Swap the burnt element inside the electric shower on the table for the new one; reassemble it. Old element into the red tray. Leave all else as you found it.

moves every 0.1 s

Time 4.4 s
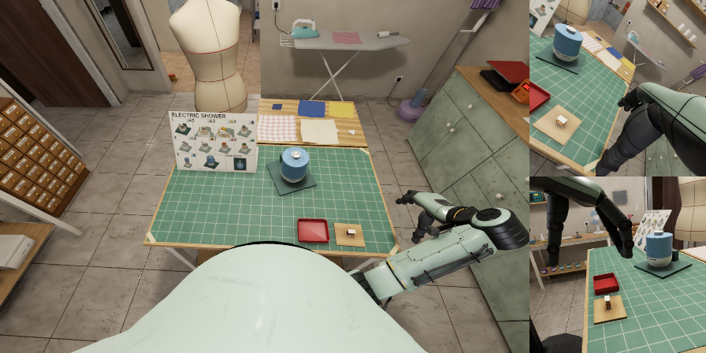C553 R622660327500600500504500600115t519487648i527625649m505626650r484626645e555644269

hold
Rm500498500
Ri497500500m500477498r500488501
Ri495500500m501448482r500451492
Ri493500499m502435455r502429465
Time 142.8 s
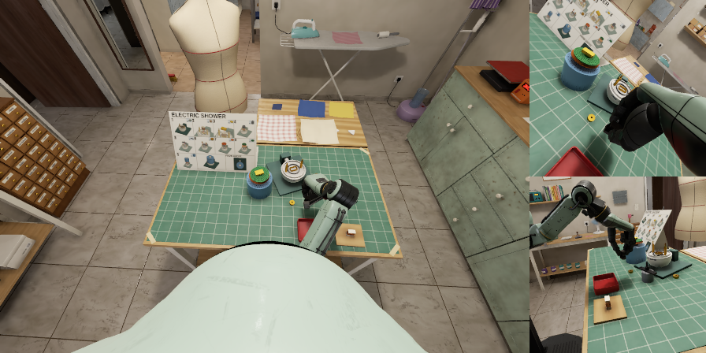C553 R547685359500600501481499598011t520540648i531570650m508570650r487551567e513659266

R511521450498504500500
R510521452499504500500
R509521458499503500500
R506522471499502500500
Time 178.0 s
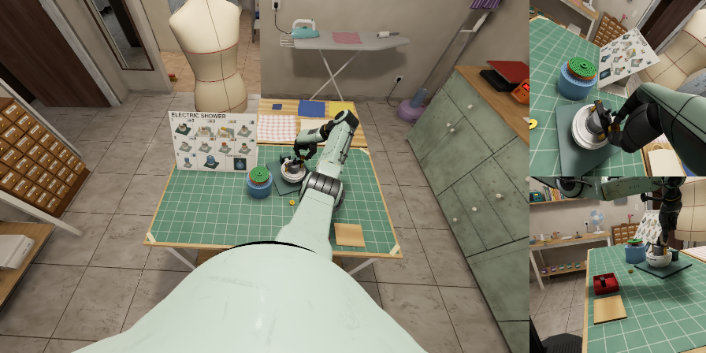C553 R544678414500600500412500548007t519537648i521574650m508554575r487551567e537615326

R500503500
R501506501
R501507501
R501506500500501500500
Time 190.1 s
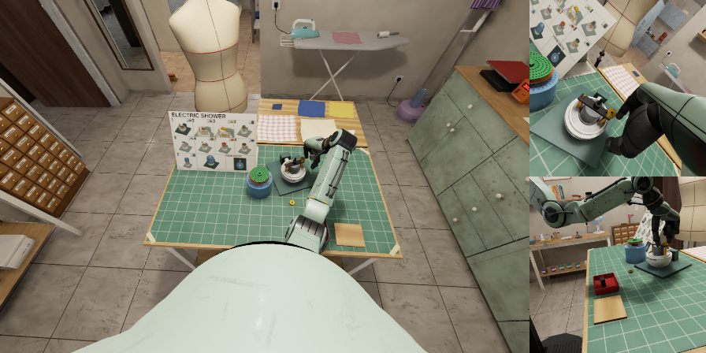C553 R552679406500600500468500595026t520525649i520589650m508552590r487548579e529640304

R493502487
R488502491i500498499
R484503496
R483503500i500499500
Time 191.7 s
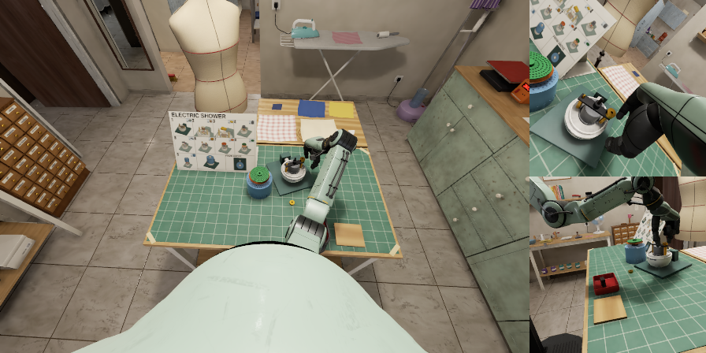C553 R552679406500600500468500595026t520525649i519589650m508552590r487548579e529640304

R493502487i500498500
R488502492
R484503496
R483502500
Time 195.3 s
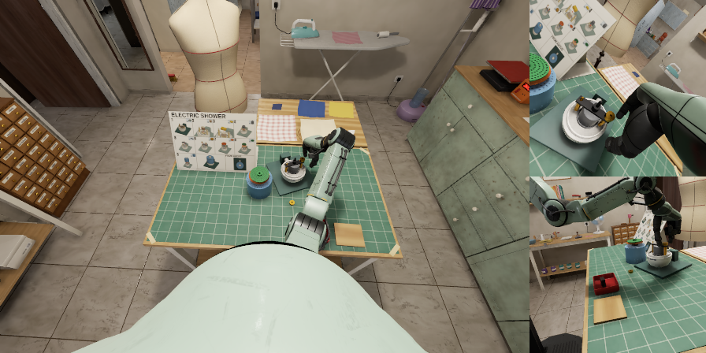C553 R551680408500600500468500595027t520525649i519590651m508552590r487548579e529639306

R500501483
R493502487
R488502492
R485502496
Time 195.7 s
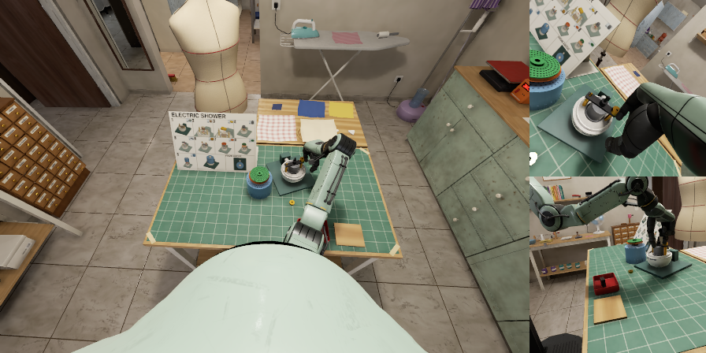C553 R549680403500600500468500595025t520525649i520586649m508552590r487548579e527643301

R484502500
R488499502i500502501
R494495502
R498494510i499503501
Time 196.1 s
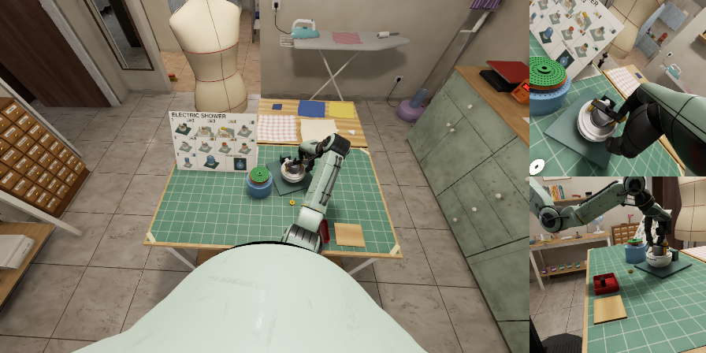C553 R545679402500600500468500595025t520525649i520586650m508552590r487548579e525644300

R499497523
R499504527
R499511522i500499500
R500511513500492500500
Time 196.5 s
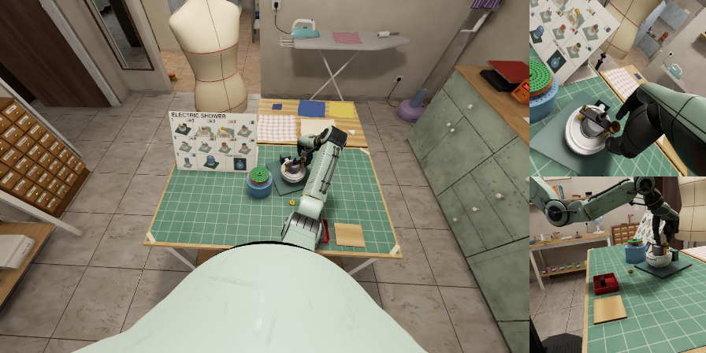C553 R544681412500600499467501595026t520525649i519588650m508552590r487548579e526639307

R500505504501478500500
R501500500501470500500
R501500499501470500500
R500500500500471501500
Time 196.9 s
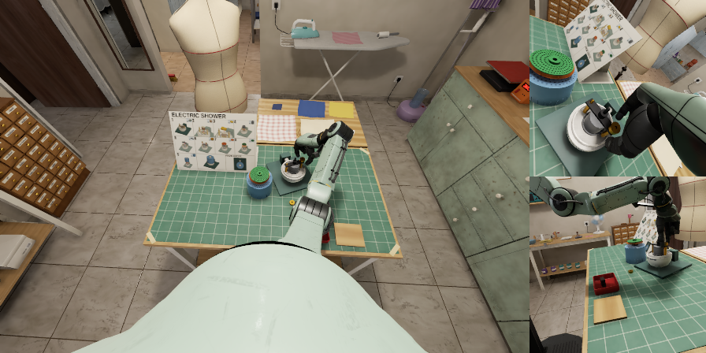C553 R544682414501600500434500575025t520525649i520587650m508552590r487548579e532629316

R500499500500476501500
R500498500500484500500
R500500499500489500500
R500499500500490500500
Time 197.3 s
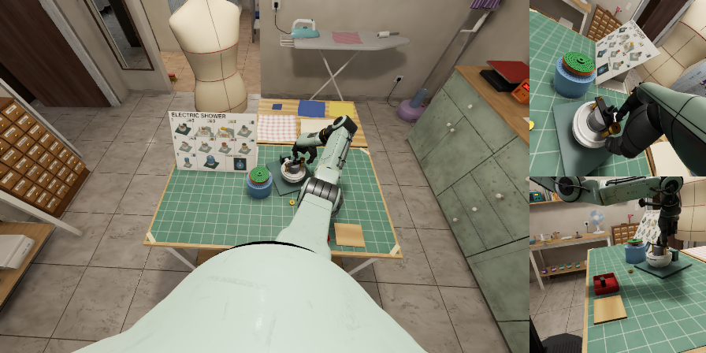C553 R544682413500600500415500553025t520525649i520587650m508552590r487548579e537618324

R500499500500489500500
R500500500500489500500
R500500500499490500500
R500499500499493500500
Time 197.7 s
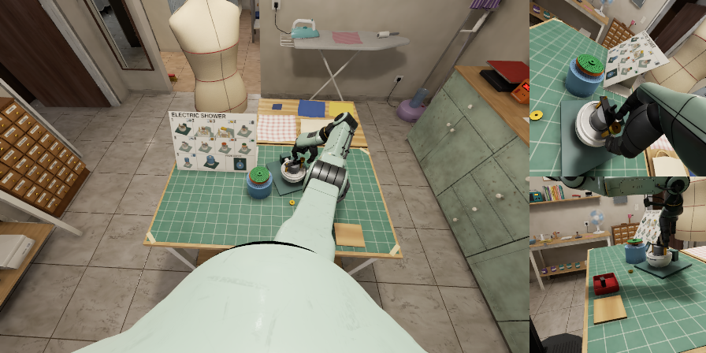C553 R544683413500600500408500538025t520525649i520587650m508552590r487548579e539606331

R500499500500497500500
hold
hold
Ri500497499
Rt500504500i501494500
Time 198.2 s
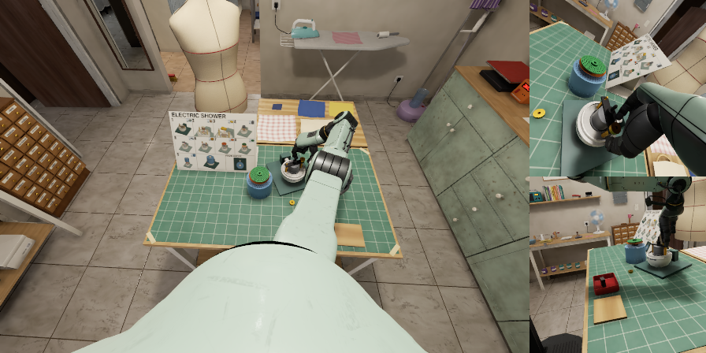C553 R544682413500600500407500536025t520525649i520587650m508552590r487548579e540602332

R500500500500501500500t500505500i501494500
Ri500495500
R500500499500501500500t500504500i500494500
Rt500504500i500494500
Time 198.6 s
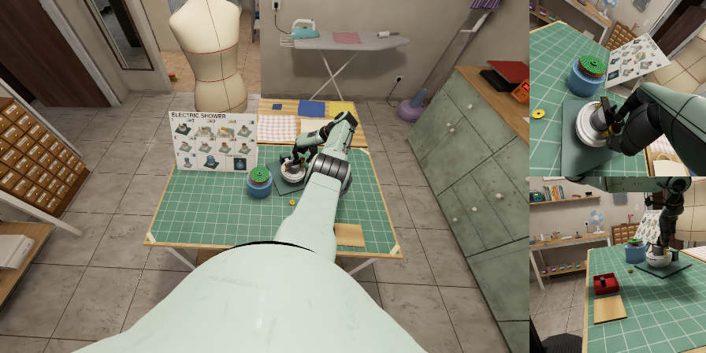C553 R544682413500600500407500537017t520530649i520580650m508552590r487548579e540605331

R500500500500501500500t500504500i501494500
R500499500500502500500t500504500i501494500
R500500500t500504500i500499500
R500500500500501500500t500504500
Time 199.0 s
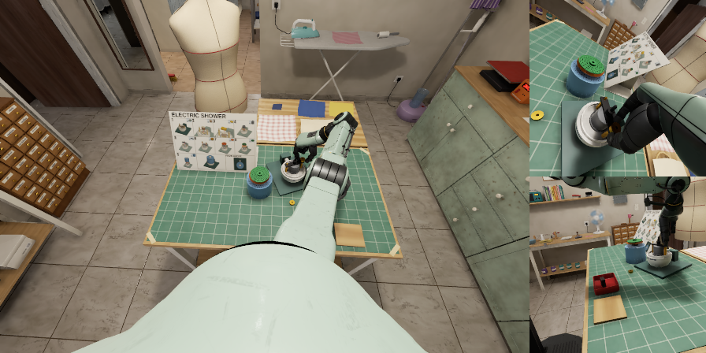C553 R544682413500600500408500539010t520535649i521576651m508552590r487548579e539607330

R500500500500502500500t499500500i500497499
R500500500500507500500t500505499i501490498m500500499r500500499
R500500500500513500500t500511497i502484496m500499496r500500497
R500501500500515500500t501516495i503481494r500500496
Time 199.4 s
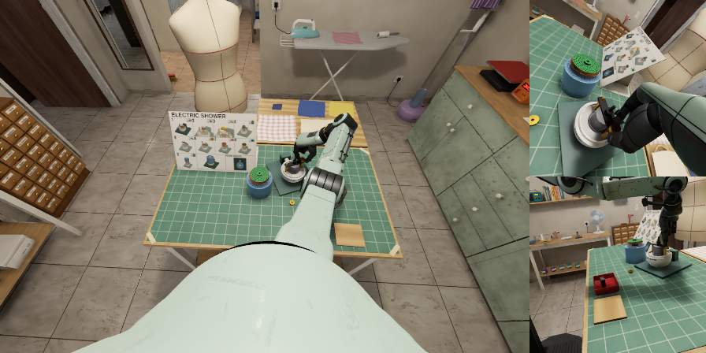C553 R544682413500600499413500549008t519536649i521574651m508552588r487548578e537615326

R501500499500515500500t502516495m500500496
R501500499500516500500t503517495i503482494m500500496r500500497
R501500500501519500500t504516496i503483495m500500496r500500497
R501500500501525499500i503482494m500500496r500500497
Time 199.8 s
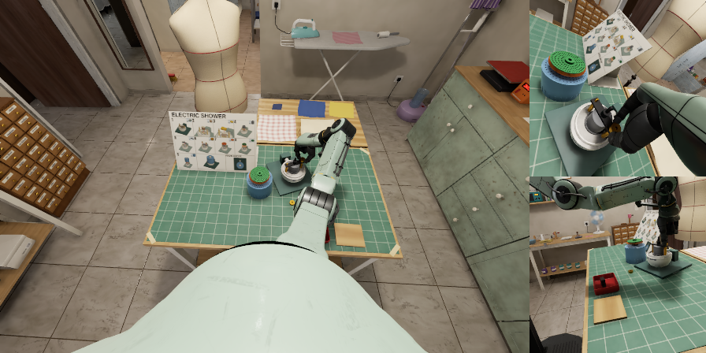C553 R544682413499600500428500569007t518536648i522573650m508552583r487548574e534626318

R501500499500530499500m500500496r500501497
R500500499500532500500m500500496r500501497
R500501500500533500500
R500501499500534499500m500501497r500501497
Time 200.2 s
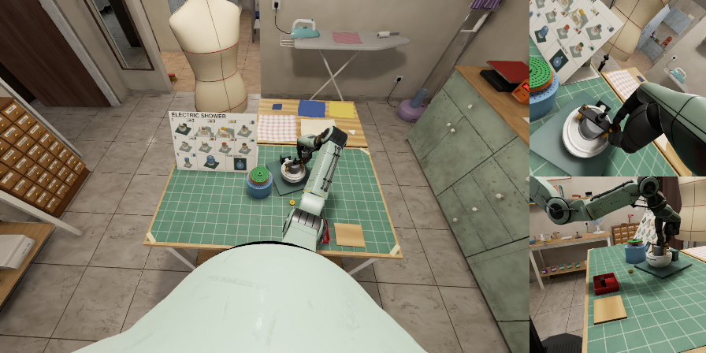C553 R544682413499600500469500595007t518537648i522573651m508552579r487549571e526638308

R500500499500533499500
R500500499500533499500
R500501499499533499500t505516495m500501499r500502499
R500500499499532499500
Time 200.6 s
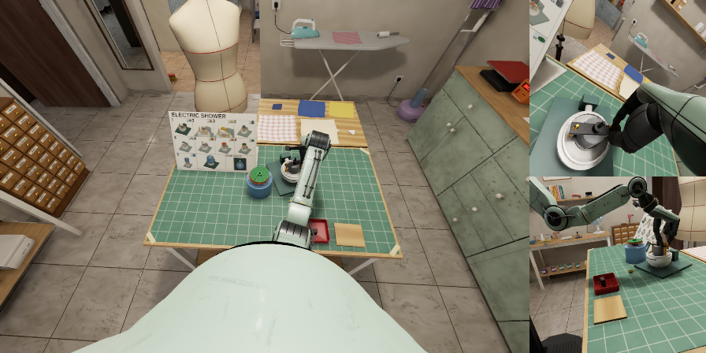C553 R544682413499600500520500598007t518537648i522573651m508553577r487550568e518644303

R500500499500532499500
R500500499500524499500
R499500499499510499500
R499500499499502499500
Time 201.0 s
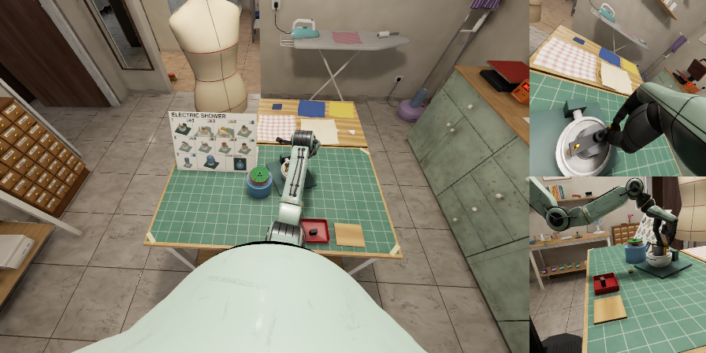C553 R545682413500600501552500586008t520537648i522573651m508554576r487552568e514645303

hold
Rt504515496i502483495
Rt502507498i501492497
R499500499499498500500t500499500i500499500
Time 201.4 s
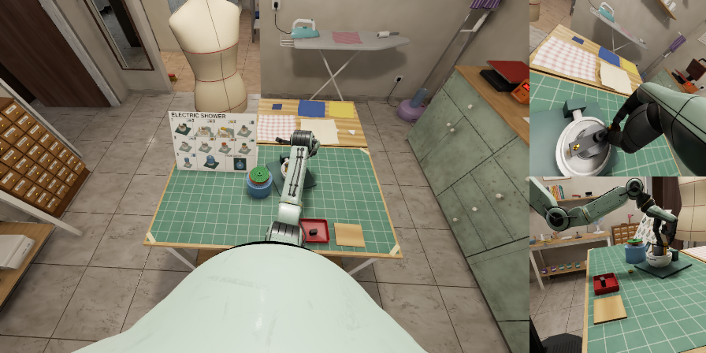C553 R544682413500600501552499585008t520537648i522574651m508554576r487552568e514645303

Ri500501500
R500500500499498500500t500499500
R500501500499490500500t500499500
R499501500499477500500t500498500i500500499
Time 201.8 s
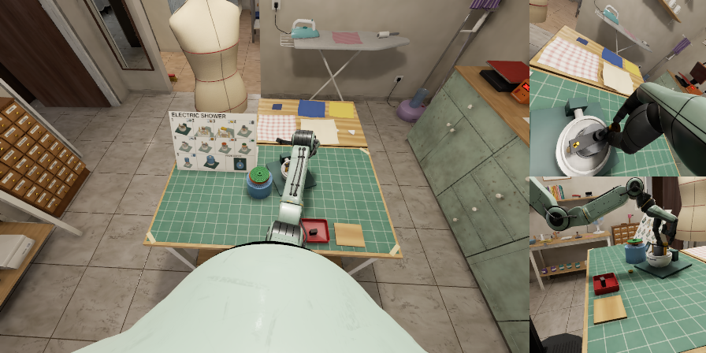C553 R545682413500600500545500589011t519535648i522576651m508554576r487552568e515644303

R499500499500469500500t500494500i499505499m500500501r500499501
R500500499500468501500t500494500i498508499m500498504r500498505
R501500500500468501500t500496500i498507499m500498509r500499506
R500500500500466501500t500499500i499503500m500498509r500499506
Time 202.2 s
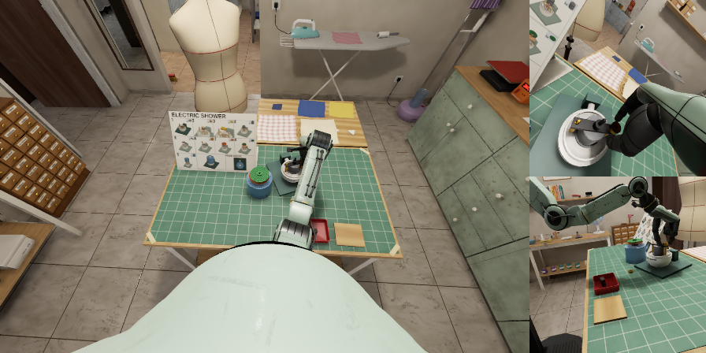C553 R544682413501600499499501600019t519529648i520583650m508552580r487550572e521643304

R500500500500466501500t500501500i500499500m500498505r500499506
R500500500500465501500m500500503r500498505
R500499500500465501500m500500503r500499504
R500499500500466501500
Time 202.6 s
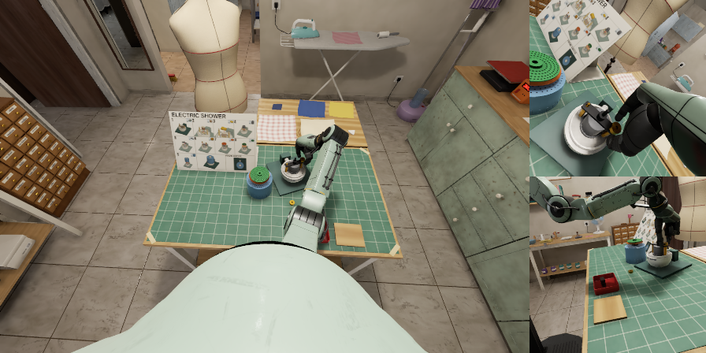C553 R544682413501600500449500586017t519530648i520583650m508551587r487549578e529634312

R500499500499469501500m500501502
R500499500499473501500m500501502r500500501
R500499500500480501500
R500499500500486501500m500501501
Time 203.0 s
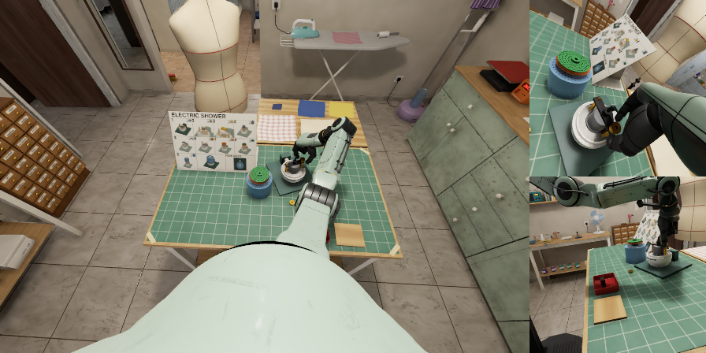C553 R544682413500600500419500558018t519530648i520583650m508552589r487549580e536621322

R500499499500488500500
R500499499500489500500
R500500500499489500500
R500500501499489500500
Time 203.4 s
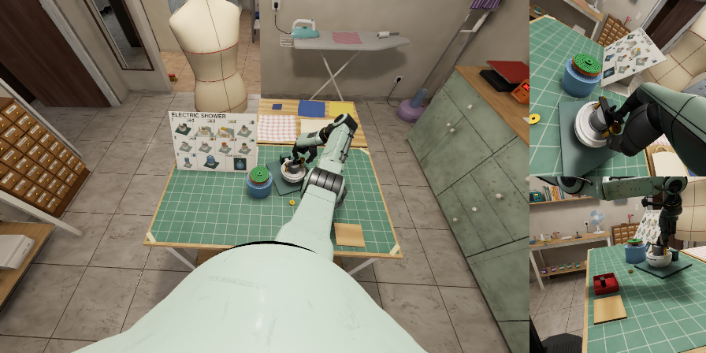C553 R544682413500600500410500543018t519530648i520582650m508552589r487549580e538611328

R500499500500492500500
hold
R500499499500499500500
R500499500
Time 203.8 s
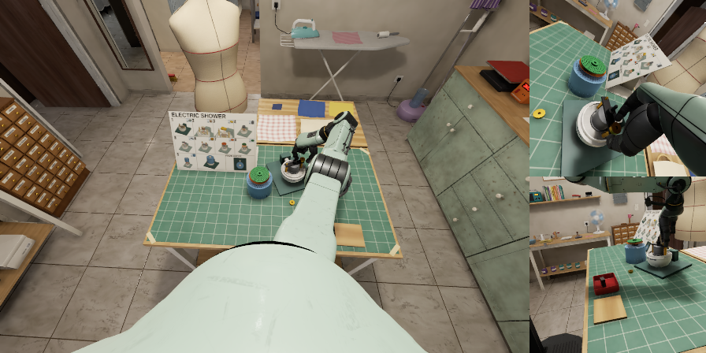C553 R544682413500600500407500536018t519530648i520582650m508552589r487549580e540604332

hold
hold
Rt500503500i500496500
R500500500500501500500t500504500i500495500
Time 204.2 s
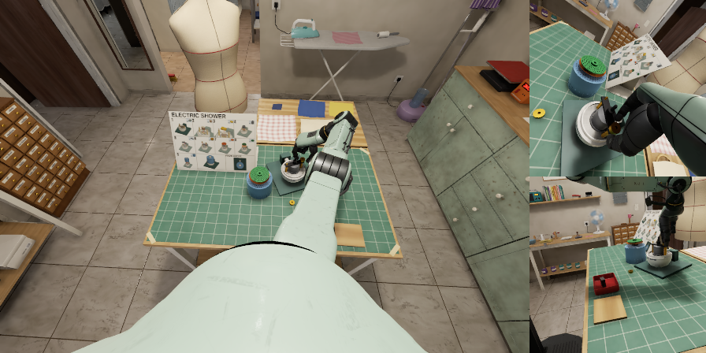C553 R544682413500600500407500536017t519531648i520582650m508552589r487549580e540603332

Rt500504500i500495500
R500500499500501500500t500504500i501495500
R500500500500501500500t500504500i501495500
R500501500500501500500i501495500
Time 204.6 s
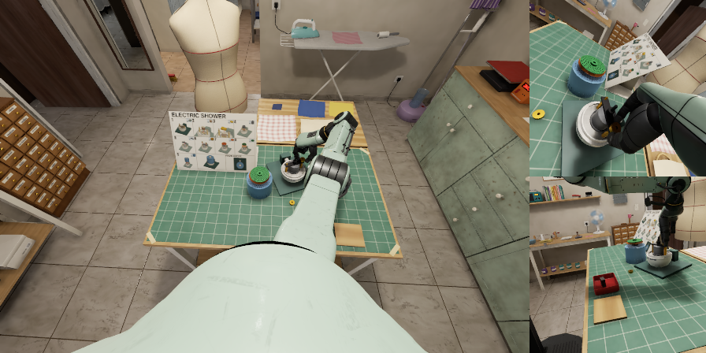C553 R544682413500600500407500537010t520535649i521576650m508552589r487549580e540605331

R500500501500505500500t500499500i500498500
R500500500500511500500t501506498i501493497m500500498r500500498
R500500500500513500500t501513496i502487495m500499496r500500496
R500501499500514500500t501516495i502484494
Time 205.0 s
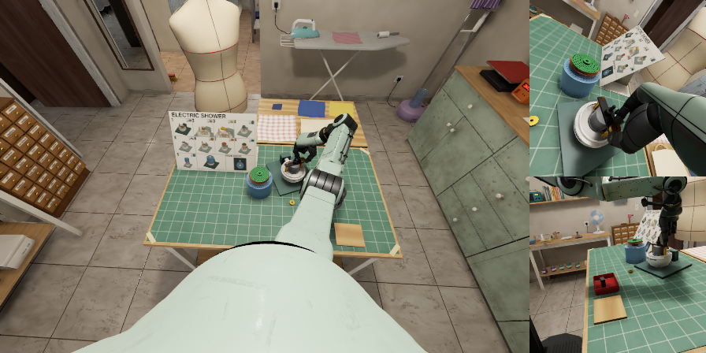C553 R544682413500600499413500549008t520536648i521574650m508552588r487549578e537615326

R500500499500514500500i502485496m500500496r500500496
R500500500500514500500m500500496r500500497
R500500500501517500500t504514497m500500496r500500497
R500500500501523499500t504514496m500500496r500500497
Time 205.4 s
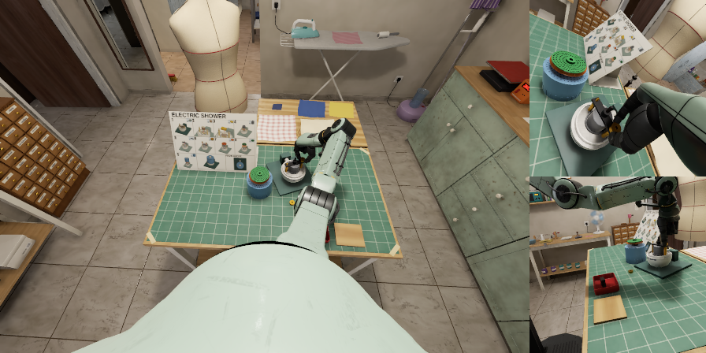C553 R544682413500600500427500568007t518537648i521573650m508552583r487549574e534626319

R501500500500528499500m500500496r500501497
R500500500500531500500
R500500500500533500500m500500496r500501497
R500500500500534499500
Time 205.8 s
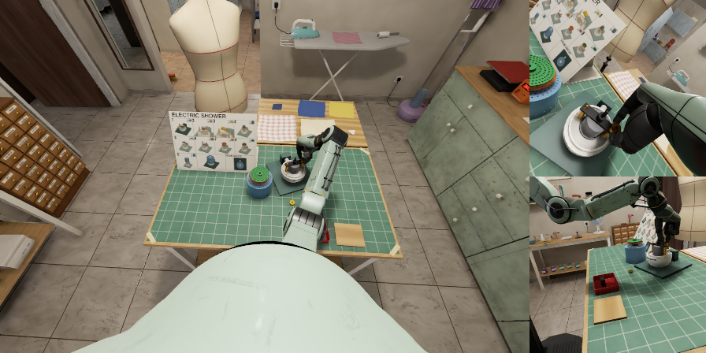C553 R544682413500600500466500594006t517537648i522573650m508552579r487550570e527638309

R501500500500534499500t506515496m500501498r500501497
R500500500500533499500
R500500499500533499500t507514496m500502499r499502499
R500500499500533499500
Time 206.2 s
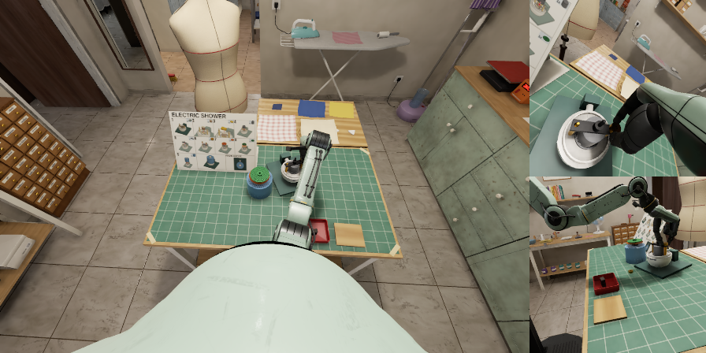C553 R544682413500600500517500599007t516537648i522574650m508553576r487551568e519644303

R500500499500532499500
R500500499500527500500t509515496
R500500499500514500500
R500500499499504499500
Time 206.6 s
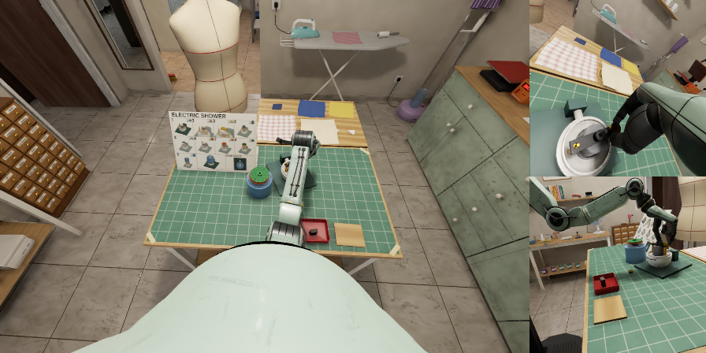C553 R545682413500600501551500586008t514537648i522574650m508554576r486552568e514645303

Rt512515496i501486495
hold
Rt507509498i500492497
Rt501502500i500498500
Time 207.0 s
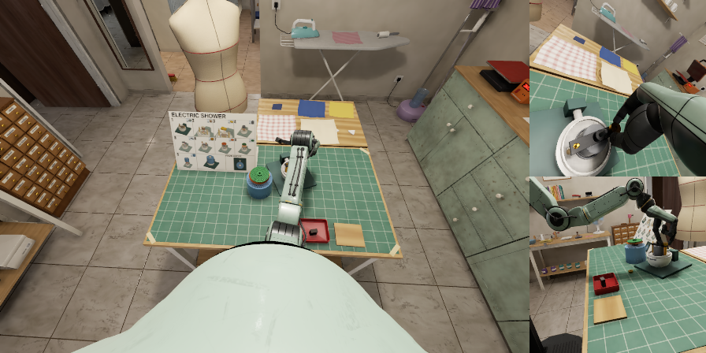C553 R544682413501600500551500586008t515537648i522574650m508554576r486552568e514645303

Rt500499500i500500501
Ri501500500
Rt500499500i500500499
Rt500499500i500500499
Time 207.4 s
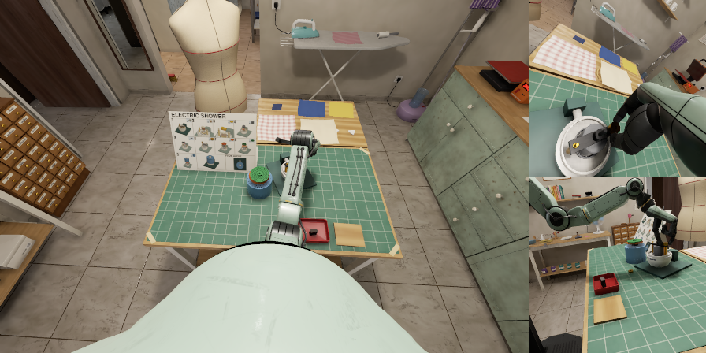C553 R544682413500600500551500586010t514536648i522576651m508554576r486552568e514644303

R499495500500499500500t500495500i499503500
R499483500t502492500i498508499m500499506r500498505
R499473497500498500500t504494501i498508500m500499507r500499506
R497473490500494500500i499505500m500500507r500499506
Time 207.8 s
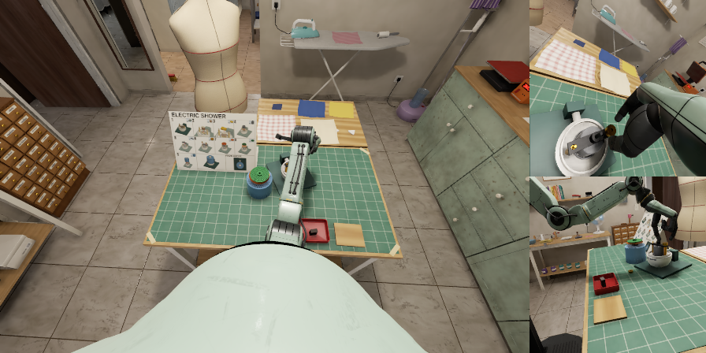C553 R544676413501600500550500587020t516529648i520583650m508553580r486550571e514644304

R495479483499490501500t503500500i500501500m499500507r501499506
R492488476499486501500t502500500i500499500m499499506r501498505
R491495472500482500500r501498505
R491500470500481500500m500500502r500499503
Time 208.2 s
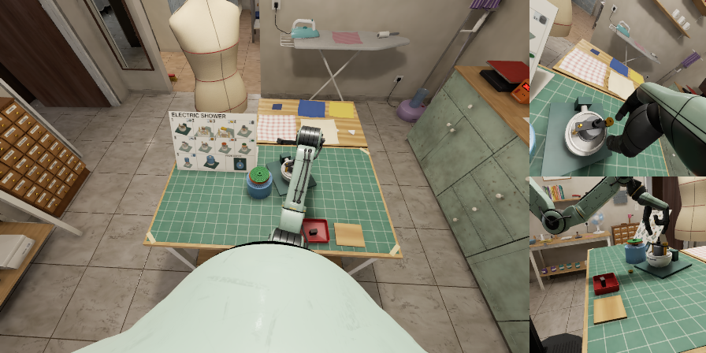C553 R541669403501600501531499595020t519529648i520585650m508552587r487549578e515648297

R490501470499482501500m500500502
R490502470499482501500
R490506470499481501500
R491513470499481501500
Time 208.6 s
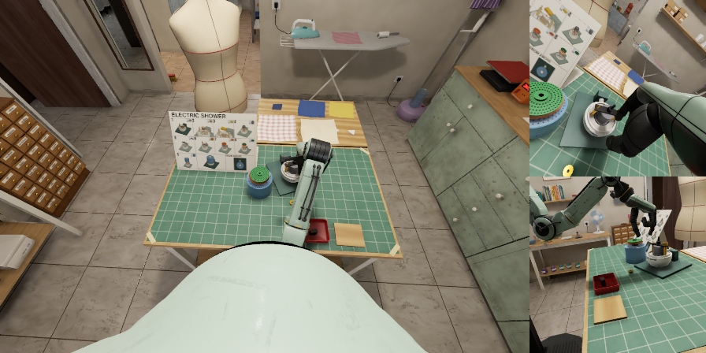C553 R537670390501600501503499600021t519528648i520584650m508552589r487548580e515653287

R491523471499482501500
R492536474499484501500
R493545477499487500500
R494549480499488500500
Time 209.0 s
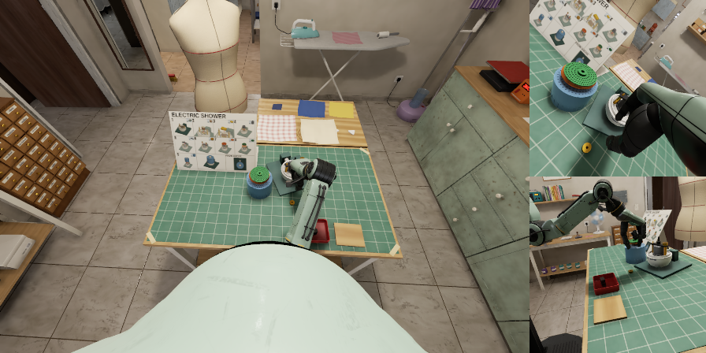C553 R533685378501600500479500598021t519528648i520584650m508552589r487548580e513657276

R495547483500490501500
R497540489500493501500
R498530494
R499514498500499500500
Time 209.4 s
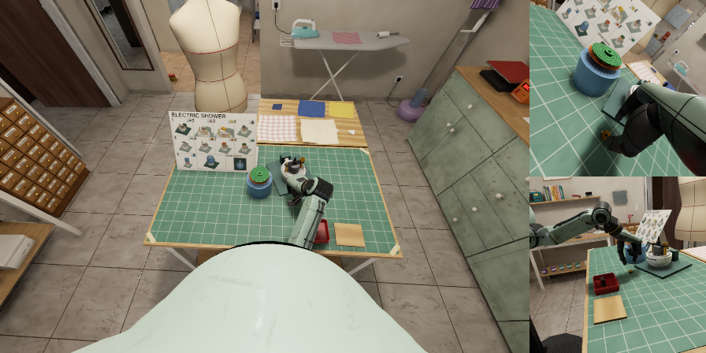C553 R531702373500600499468501595021t519528648i520584650m508552589r487548580e511659269

hold
hold
R500500499
hold
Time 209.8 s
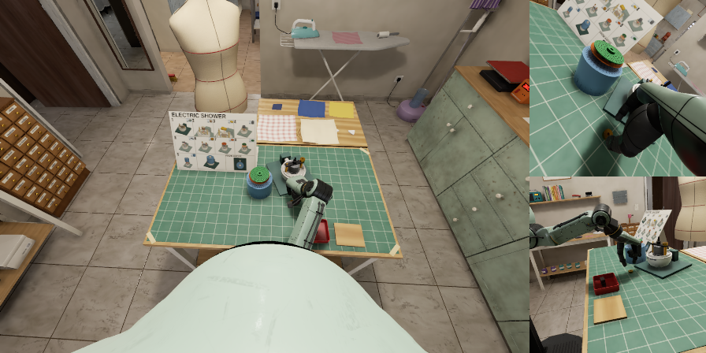C553 R531703373500600500468500595021t519528648i520584650m508552589r487548580e511659269

hold
R501506501
R502513501
R502517501
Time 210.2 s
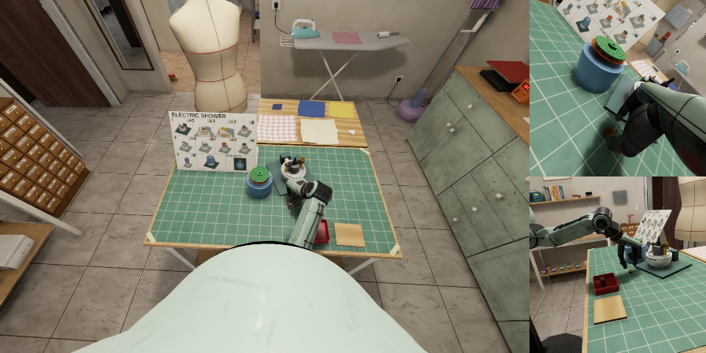C553 R532707373500600499467501595021t519528648i520584650m508552589r487548580e511659269

R502518500
R501516500
R500512500
R500507499
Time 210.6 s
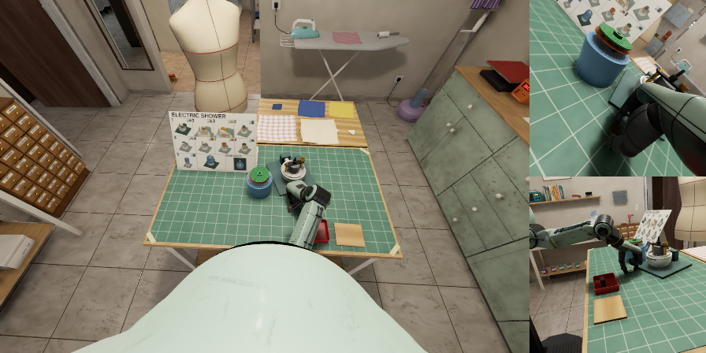C553 R532713373500600500468500595020t519528648i520584650m508552589r487548580e511659269

hold
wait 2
Rt500502500i500497500
Rt500504500i500495500
Rt500504500
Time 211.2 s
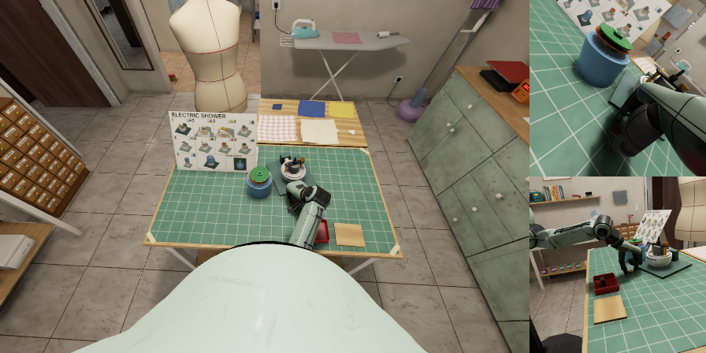C553 R532713373500600500468500595019t519530648i520584650m508552589r487548580e511659268

Rt500504500i500494500
Rt500503500i501493500
Rt500503500
Rt500503500i501492499
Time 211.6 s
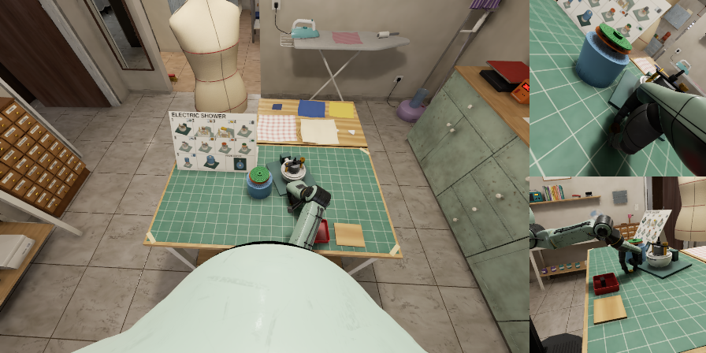C553 R532713373500600500468500595012t520534648i521578651m508552589r487548580e511659268

Rt500504500i501492499
Rt500501500i500495499
Rt500503499i500495499r500500499
Rt501508498i502490497m500500497r500500497
